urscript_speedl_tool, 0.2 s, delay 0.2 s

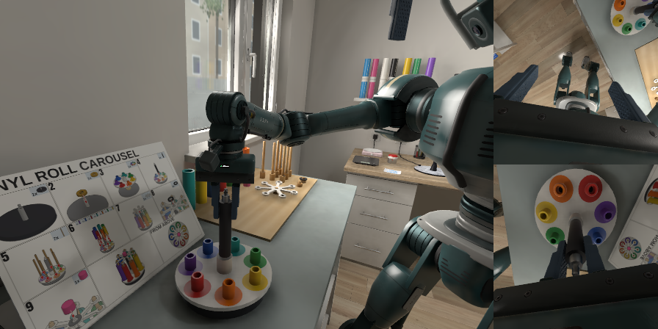R -34 248 482, 0 100 0, -100 0 3, 25. L 210 -77 311, 0 100 0, -32 0 95, 110. Base. Camera 426, 1 29 96, 100 -4 0

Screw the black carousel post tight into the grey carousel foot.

speedl(in_tool([0.000, 0.000, 0.000, 0.00, -0.01, 0.04]), a=5) # right
rq_move(222) # right
speedl(in_tool([0.000, 0.000, 0.000, 0.00, 0.00, 0.00]), a=5) # left
rq_move(0) # left
set_base([0.000, 0.000, 0.00])
